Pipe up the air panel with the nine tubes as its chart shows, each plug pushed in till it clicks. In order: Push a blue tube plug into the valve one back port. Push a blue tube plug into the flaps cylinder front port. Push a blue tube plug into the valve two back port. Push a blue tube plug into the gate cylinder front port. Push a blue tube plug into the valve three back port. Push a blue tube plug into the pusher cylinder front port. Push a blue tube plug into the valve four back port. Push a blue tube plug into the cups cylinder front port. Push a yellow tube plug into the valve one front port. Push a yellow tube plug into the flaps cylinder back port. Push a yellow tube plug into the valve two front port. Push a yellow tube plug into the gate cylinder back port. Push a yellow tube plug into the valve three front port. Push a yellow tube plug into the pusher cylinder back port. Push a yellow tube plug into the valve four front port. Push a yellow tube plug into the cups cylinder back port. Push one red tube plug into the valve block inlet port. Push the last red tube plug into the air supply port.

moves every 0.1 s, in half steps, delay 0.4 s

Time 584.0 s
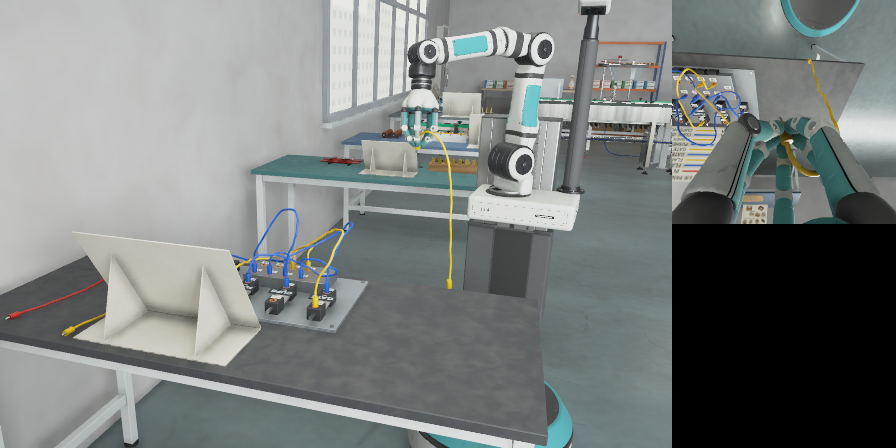C517 R560560658497598481537483409010t500487645i513495647m509511646r493509646l490496646e655494712

B489456499
B488450500
B487446500
B486444499
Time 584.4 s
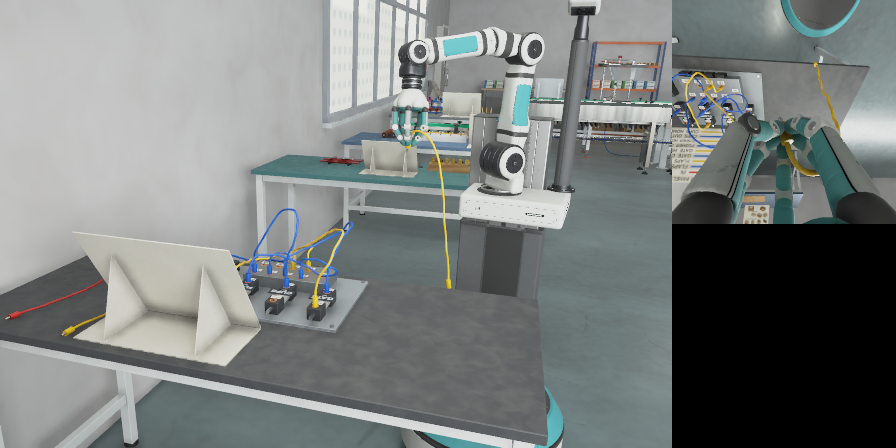C517 R552560665497598481537483409010t500487645i513496647m509511646r493509646l490497646e648494717

B486443499
B486443499
B487445500
B488448500
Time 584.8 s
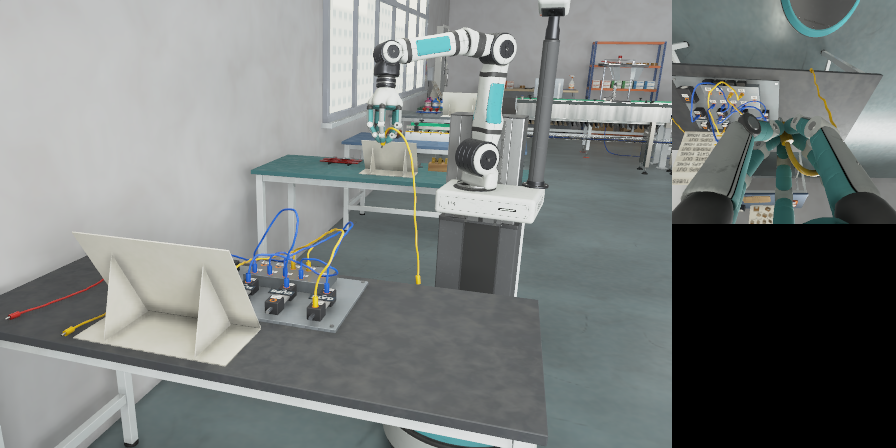C517 R531560682497598481537483408010t500487645i513496647m509511646r493509646l490497646e626494735

Rm478476476l530511474 B488452499
B489458499
B492466500
B494474500
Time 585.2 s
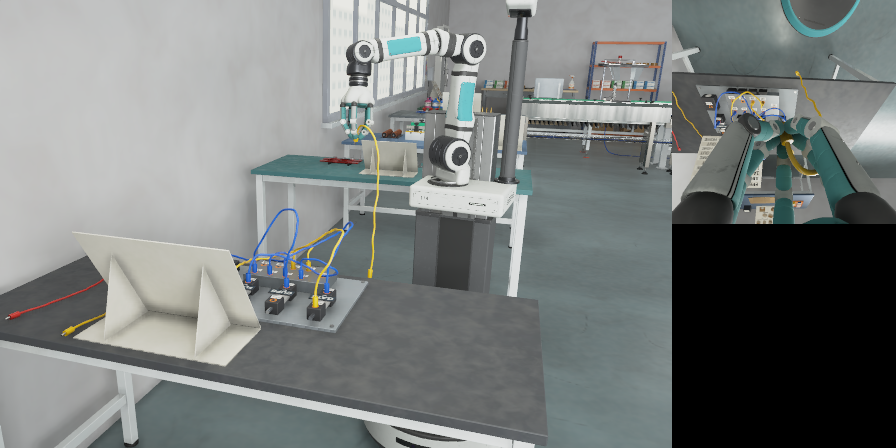C517 R514560697497598480537483408010t500487645i513496647m509511646r493509646l490497646e612494748

B496483500
B498492500
hold
hold
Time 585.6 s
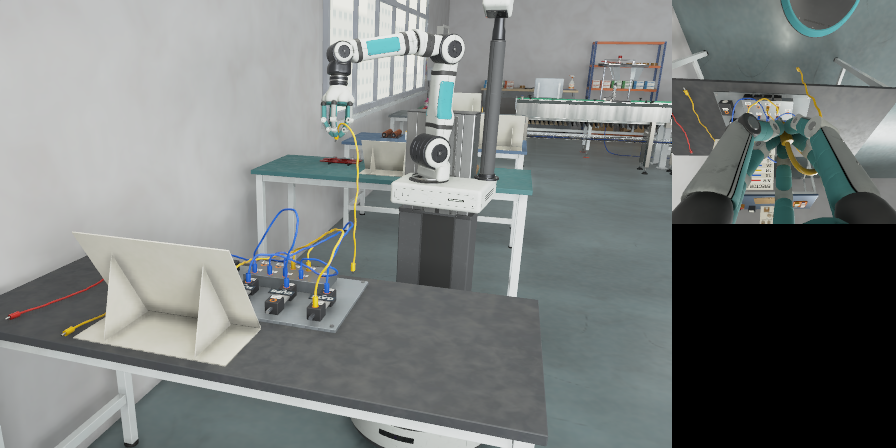C517 R499560709497598480536483408010t500487645i513496647m509511646r493509646l490497646e595494762

hold
hold
Rt500520487
hold
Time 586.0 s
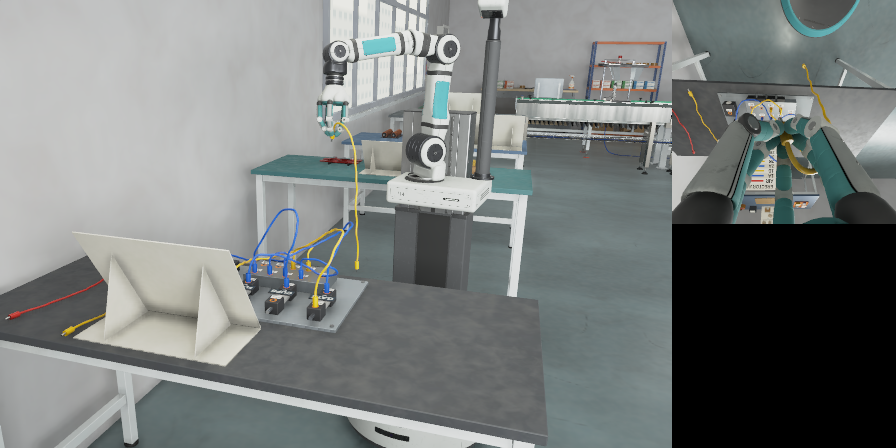C517 R498560710497598481536483408010t500487645i513496647m509511646r493509646l490497646e593494763

R496510507498490496500
R489530519497470489500
R478558529493452484500
R467586536487440483500i464512468l530511475
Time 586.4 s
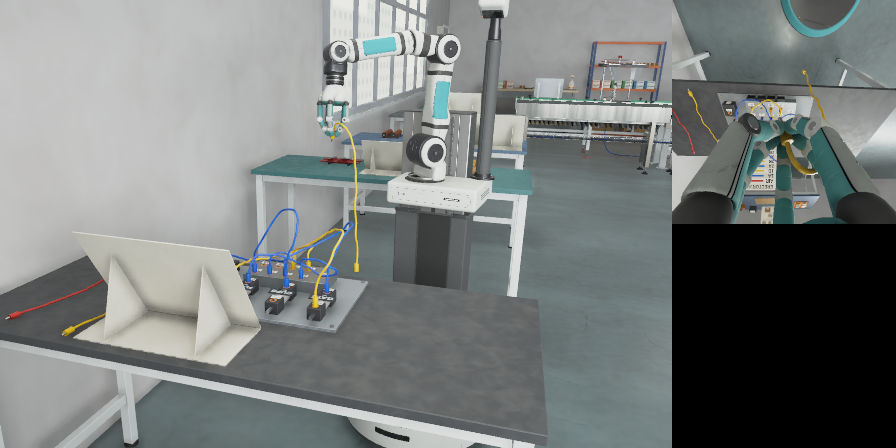C517 R498560710497598481536483408010t500487645i513496647m509511646r493509646l490497646e593494763

R459604534484438484500
R455612522486448485500
R450616510488458484500
R445624496492472486500
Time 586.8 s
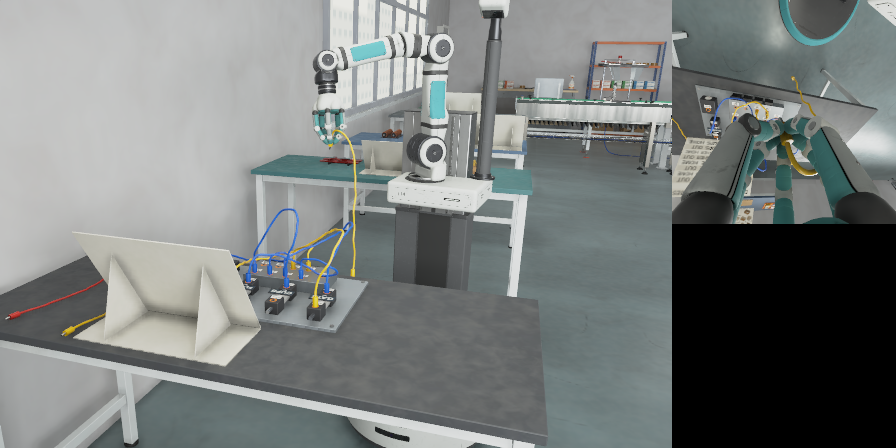C517 R495572716514596477562473426010t500487645i513496647m509511646r493509646l490497646e582493758

R441628482496488491500
R441628475499496495500t500520486i466511473m480474475r520473474l531510474
R439626469
R442614452
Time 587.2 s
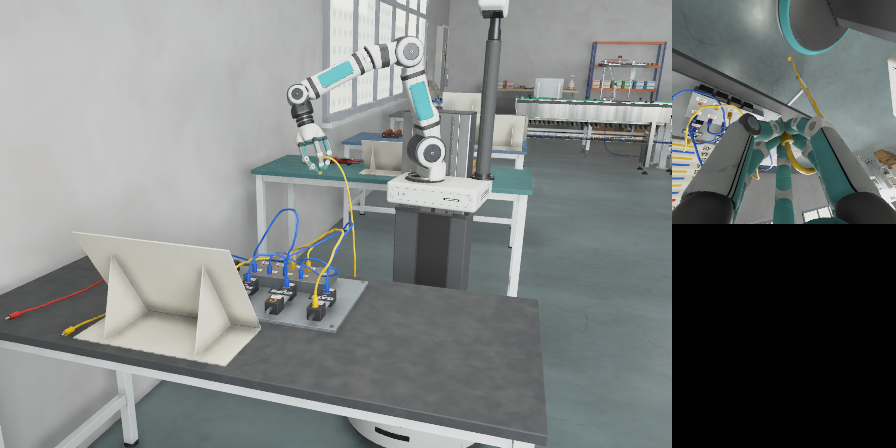C517 R486595718532591475577460451010t500487645i513496647m509511646r493509646l490497646e561496754

R446594434
R457562415
R468530400
R475506393
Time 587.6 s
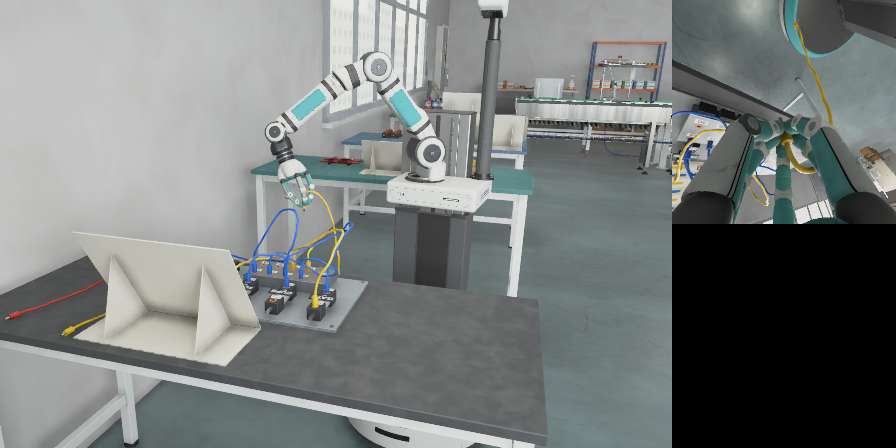C517 R470626710538589476577455455010t500487645i513496647m509511646r492509646l490496646e529513746

R481494394
R484492400
R484498408
R484514421
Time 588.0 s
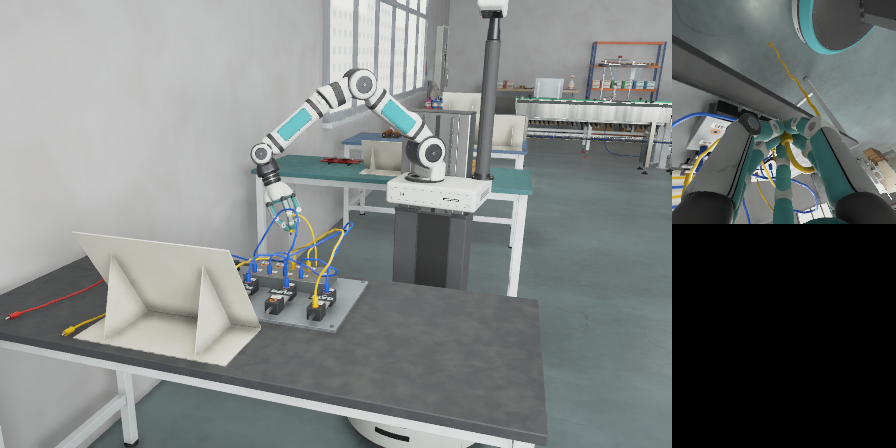C517 R462636690537590476577456454010t500487645i513496647m509511646r492509646l490496646e519525735

R484530435
R489538452
R492538465
R497524482
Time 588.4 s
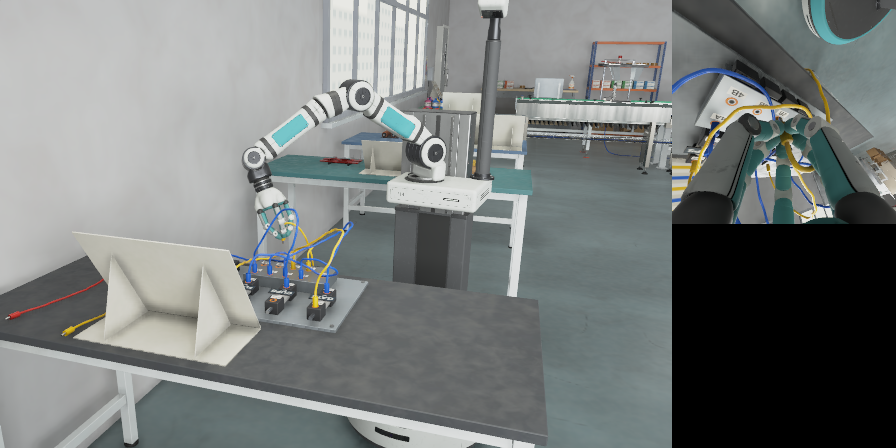C517 R458636671537590476577456454010t500487645i513496647m509511646r492509646l490496646e517531727

hold
hold
hold
R502498501499500502500
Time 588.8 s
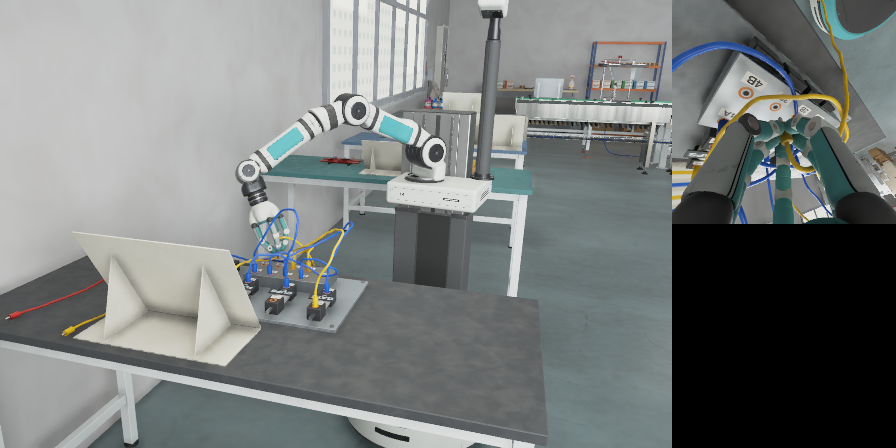C517 R456645661537590476577456454010t500487645i513496647m509511646r492509646l490496646e513543720

hold
R502496501
hold
hold
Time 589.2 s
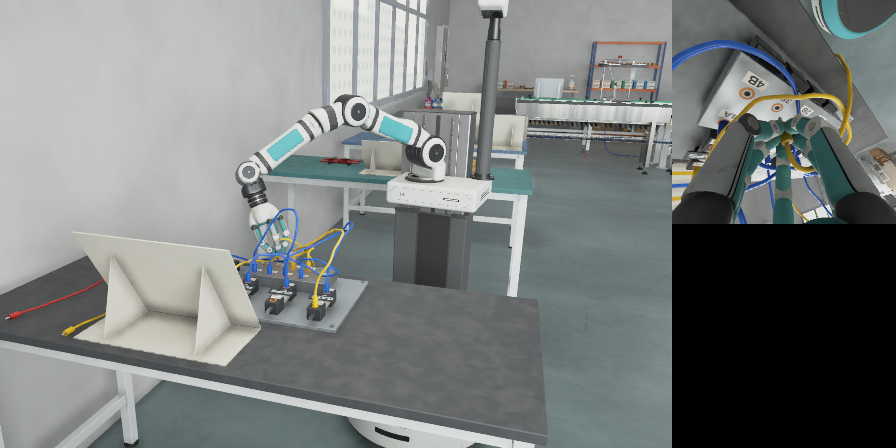C517 R456645661536590475577456454010t500487645i513496647m509511646r492509646l490496646e513543720

hold
hold
hold
hold
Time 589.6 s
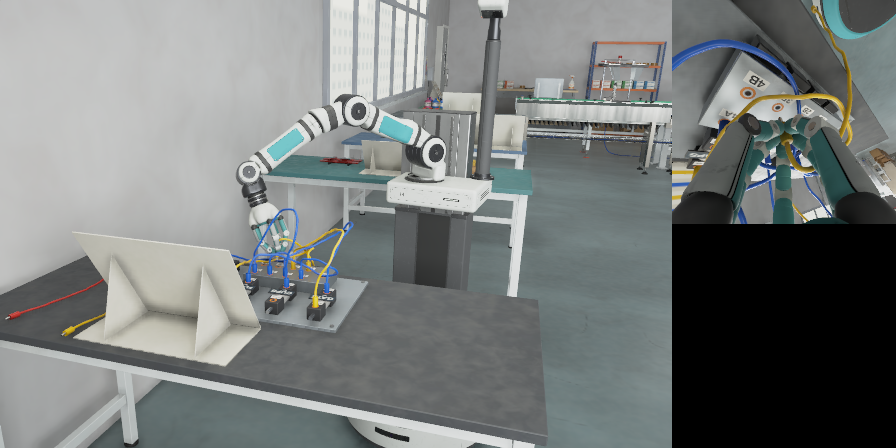C517 R455645661536590475578456454010t500487645i513496647m509511646r492509646l490496646e513543721

hold
hold
hold
hold
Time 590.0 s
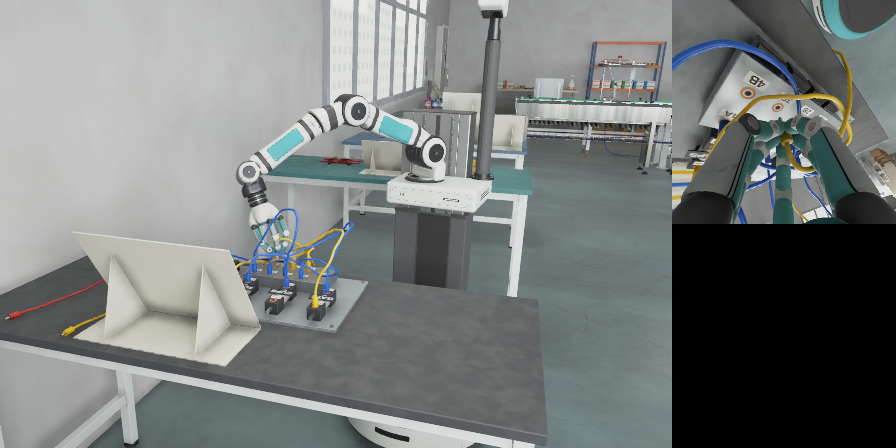C517 R455645661536590475578456454010t500487645i513496647m509511646r492509646l490496646e513543721

hold
hold
hold
hold
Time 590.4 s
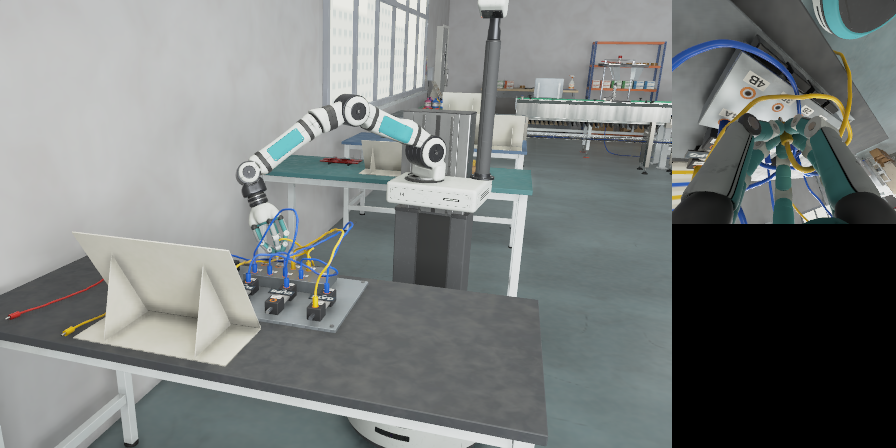C517 R455645661536590475578456454010t500487645i513496647m509511646r492509646l490496646e513543721

hold
hold
hold
hold
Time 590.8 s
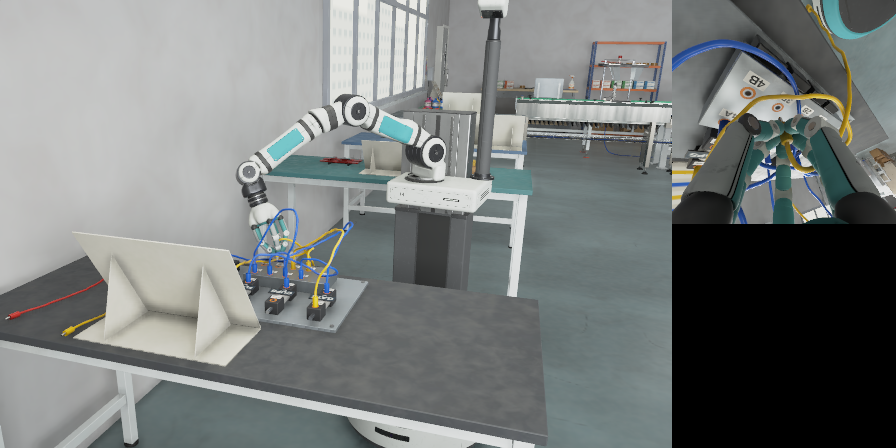C517 R455645661536590475578456454010t500487645i513496647m509511646r492509646l490496646e513543721

hold
hold
hold
hold
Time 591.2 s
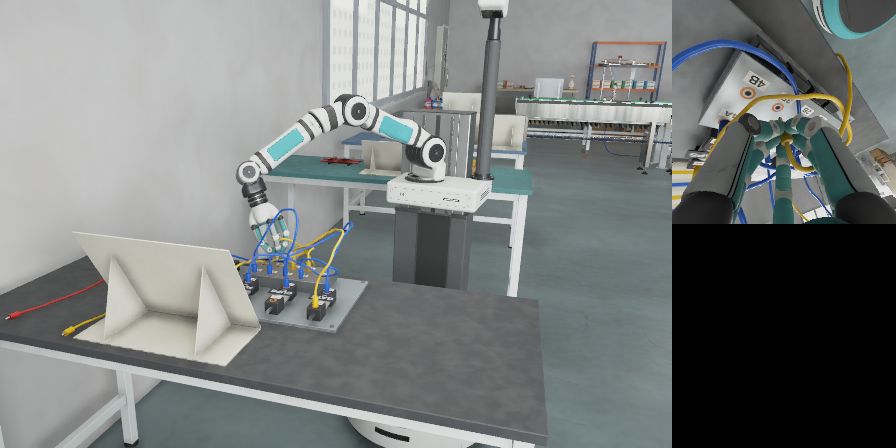C517 R455645661536590475578456454010t500487645i513496647m509511646r492509646l490496646e513543721

hold
hold
hold
hold
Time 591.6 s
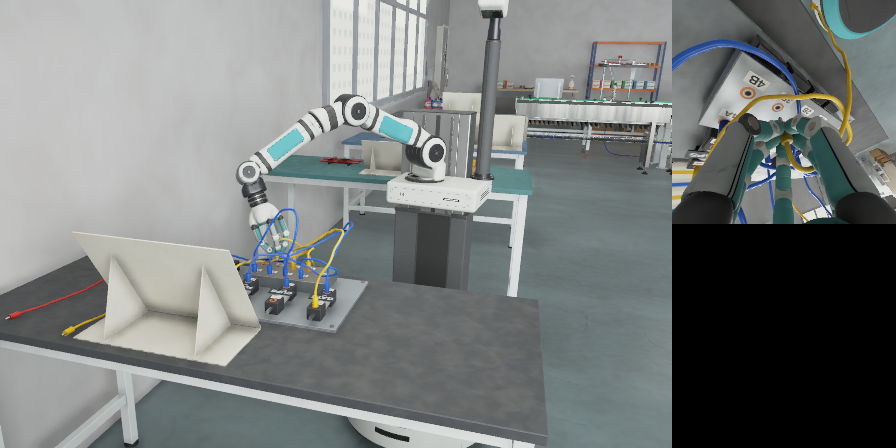C517 R455645661536590475578456454010t500487645i513496647m509511646r492509646l490496646e513543721

hold
hold
hold
hold
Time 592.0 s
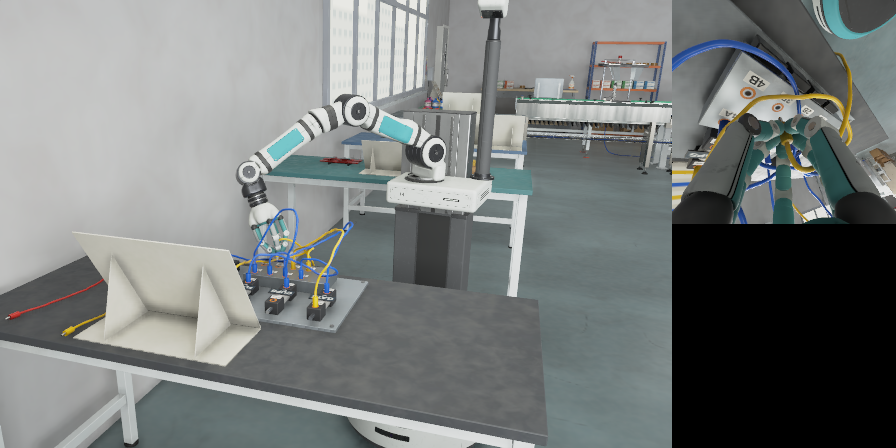C517 R455645661536590475578456454010t500487645i513496647m509511646r492509646l490496646e513543721

hold
hold
hold
hold
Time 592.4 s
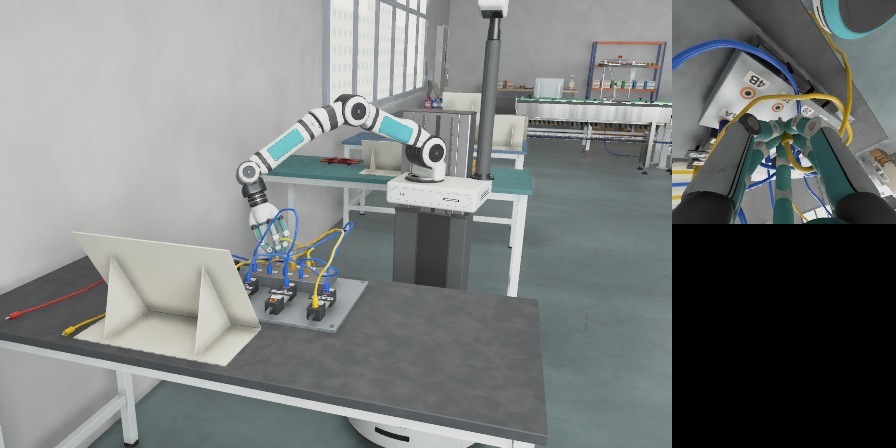C517 R455645661536590475578456454010t500487645i513496647m509511646r492509646l490496646e513543721

hold
hold
hold
hold
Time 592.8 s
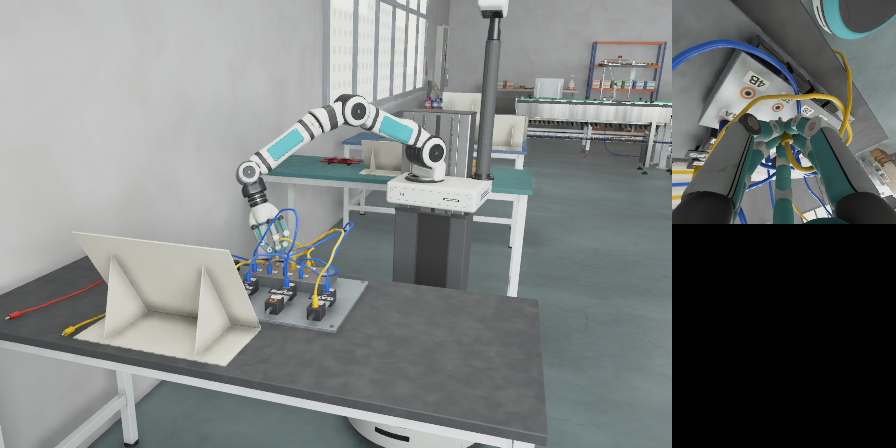C517 R455645661536590475578456454010t500487645i513496647m509511646r492509646l490496646e513543721

hold
hold
hold
hold
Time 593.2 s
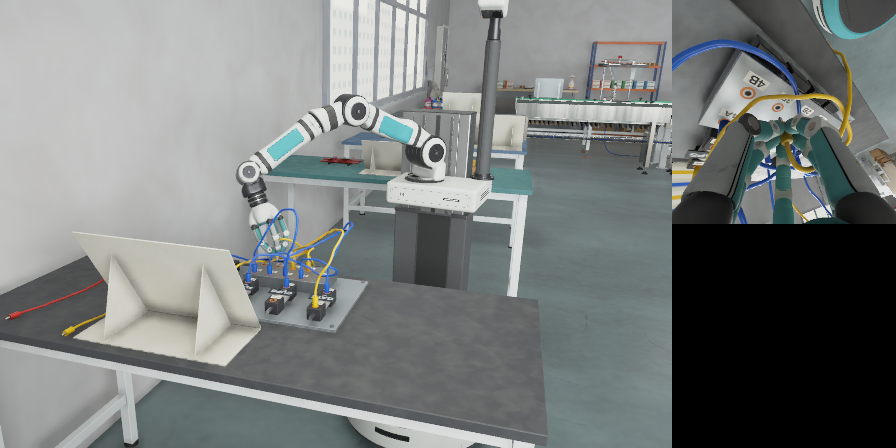C517 R455645661536590475578456454010t500487645i513496647m509511646r492509646l490496646e513543721

hold
hold
hold
hold
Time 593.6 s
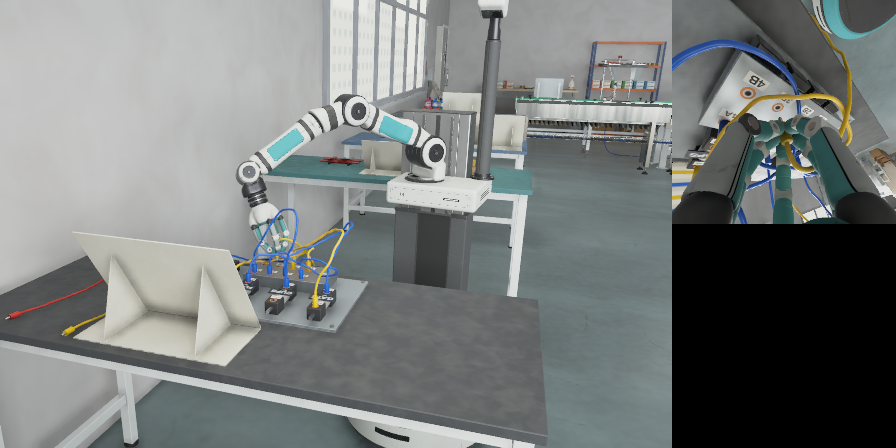C517 R455645661536590475578456454010t500487645i513496647m509511646r492509646l490496646e513543721

hold
hold
hold
hold
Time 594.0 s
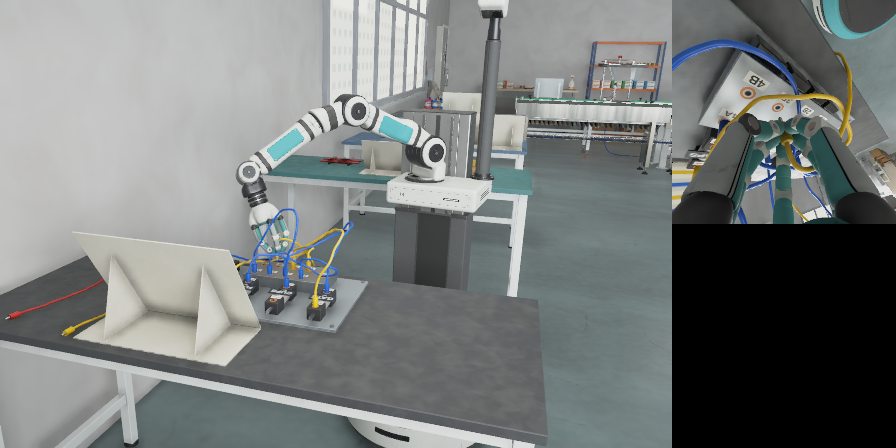C517 R455645661536590475578456454010t500487645i513496647m509511646r492509646l490496646e513543721

hold
hold
hold
hold
